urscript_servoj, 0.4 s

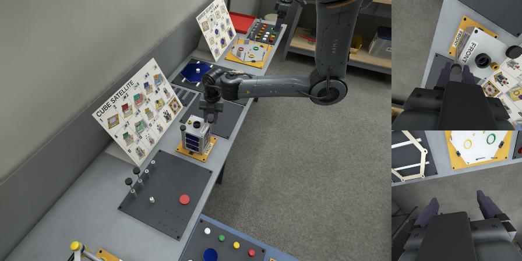R joints -18 102 -44 129 -29 -23 112, 170 -440 278, 0 0 -100, 0 -100 0, 94. L joints -24 -1 10 107 -26 -83 121, 278 269 151, 0 -1 -100, 97 25 0, 30. Torso joints 769. Base. Camera 55 901 862, 27 -59 -76, -91 -42 0
servoj([-0.3077, 1.7881, -0.7730, 2.2486, -0.5135, -0.3931, 1.9569]) # right
rq_move(0) # right
servoj([-0.4152, -0.0210, 0.1693, 1.8682, -0.4591, -1.4467, 2.1108]) # left
rq_move(172) # left
set_torso([0.769])
set_base([0.000, 0.000, 0.0000])

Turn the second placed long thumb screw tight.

servoj([-0.4309, -0.0382, 0.0880, 1.8814, -0.0135, -1.4503, 2.5373]) # left
